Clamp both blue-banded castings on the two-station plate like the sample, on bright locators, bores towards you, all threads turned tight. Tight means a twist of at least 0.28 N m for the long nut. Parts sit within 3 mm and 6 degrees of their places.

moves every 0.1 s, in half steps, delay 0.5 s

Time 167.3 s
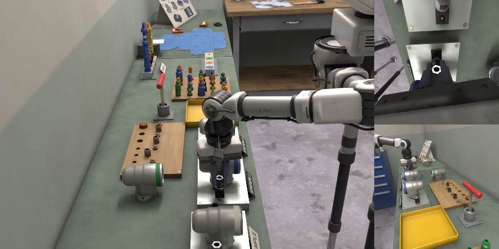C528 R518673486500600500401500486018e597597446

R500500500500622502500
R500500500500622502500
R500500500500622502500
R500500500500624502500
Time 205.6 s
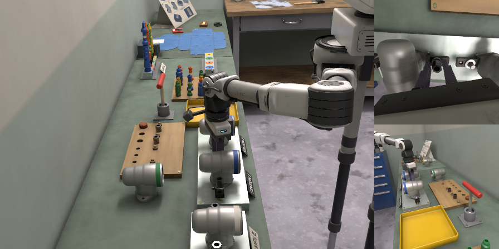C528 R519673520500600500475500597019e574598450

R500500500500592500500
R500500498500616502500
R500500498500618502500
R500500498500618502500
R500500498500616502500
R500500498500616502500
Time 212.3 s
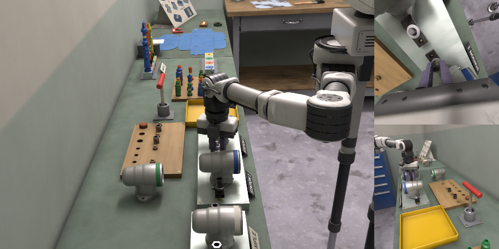C528 R519674520501600500584499446018e574606449

R500500498502618502500
R500500498500618502500
R500500498500610502510e504516496
R500500498500570502500
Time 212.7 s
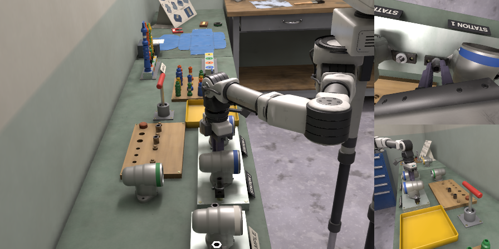C528 R519674520501600500516499401018e573608449

R500500498500528502500
hold
hold
hold
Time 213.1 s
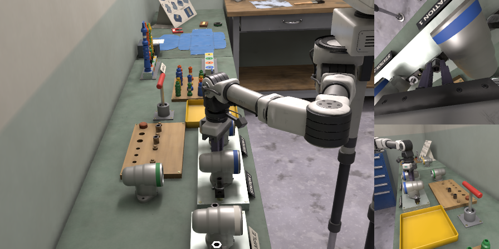C528 R519674520501600500438500421018e574610449

R498500500502492500500
R498500500502454500500
R500500500500410500500
R500500502500388500500
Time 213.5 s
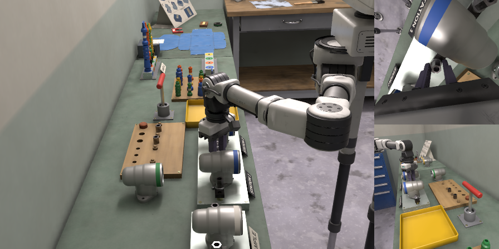C528 R519674520500600500429500430028e574611449

R500498502500384500500
R500500500500382500500e498496502
R500500500502382498500
R500500500502382498500
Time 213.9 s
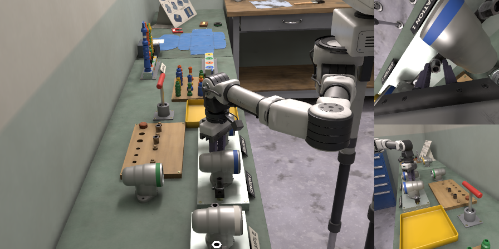C528 R519674520500600500454500411028e574610448

R500500500500382500500
R500500500500382500500
R500500500502382500500
R500500500502382498500e502498498
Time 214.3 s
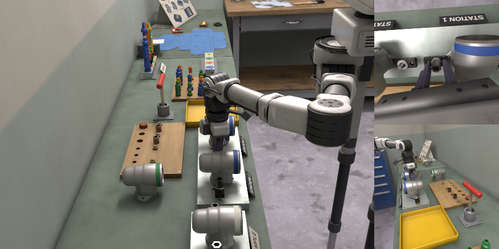C528 R519674520500600500535500406028e574609449

R502500500500382498500
R500500500500382500500
R500500500500384500500
R500500500502384500500
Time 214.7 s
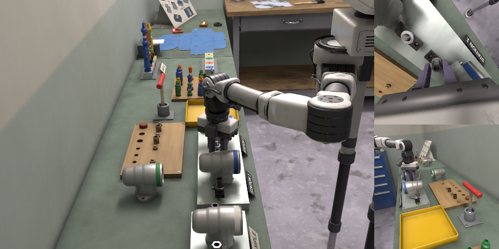C528 R518674520500600500593500464028e574606449

R500500500502382500500
R500500500500382500500
R500500500500382498500e498494502
R500500500500382498500
